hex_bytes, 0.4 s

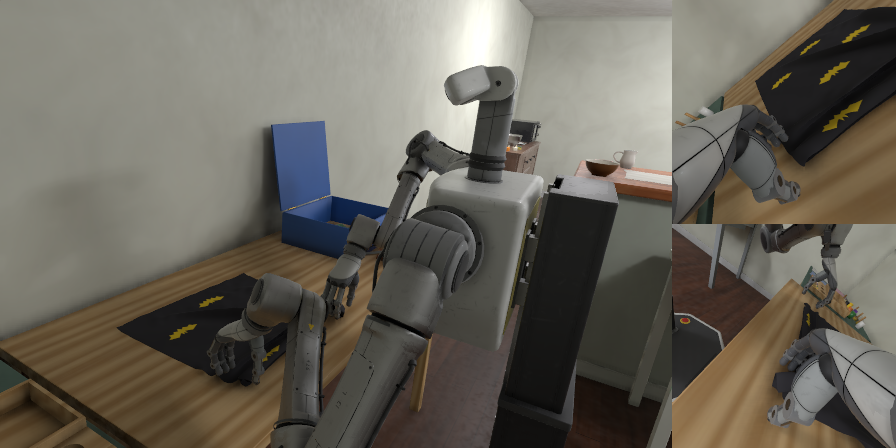R 64 614 1139, 0 100 0, -55 0 -83, 66, tips 12 10 134, 25 92 136, 6 92 135, -11 92 132. L -155 601 810, 6 100 -3, 84 -7 -53, 65, tips 12 -11 134, 24 -92 135, 6 -92 135, -11 -93 131. Base. Camera 1426, 2 31 95, 100 -7 0

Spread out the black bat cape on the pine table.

7FC7FE7D98008008005D48008008008008008008008008008008008007F67D977C7BF80F833608800800800800800800800800800800800800800800800
